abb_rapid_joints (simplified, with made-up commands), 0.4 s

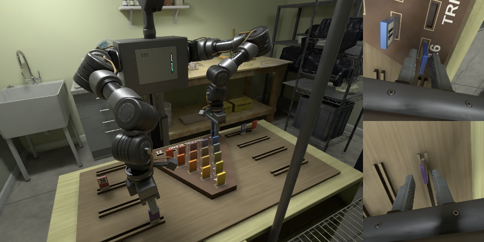R joints 97 10 -132 42 -59 39 -137, 696 -248 101, 0 12 -99, 100 -5 0, 30. L joints 103 20 -123 123 -60 -4 -84, 418 166 75, 0 1 -100, -100 4 0, 23. Torso joints 850. Base. Camera 1085 -324 571, -80 38 -46, 44 90 -4
T_ROB_R: MoveAbsJ [96.8,10.4,-132.0,42.3,-59.4,39.2,-137.0], v10, fine, tool0;
T_ROB_R: g_MoveTo 29.6;
T_ROB_L: MoveAbsJ [103.4,20.0,-122.8,122.8,-59.9,-3.7,-84.2], v10, fine, tool0;
T_ROB_L: g_MoveTo 22.6;
Set_torso [850.2];
Set_base [0.0,0.0,0.0];

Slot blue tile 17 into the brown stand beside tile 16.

T_ROB_R: MoveAbsJ [96.8,10.4,-131.9,42.4,-59.4,39.0,-137.0], v10, fine, tool0;
T_ROB_L: MoveAbsJ [106.2,21.9,-121.9,124.8,-60.9,-1.3,-83.7], v50, fine, tool0;
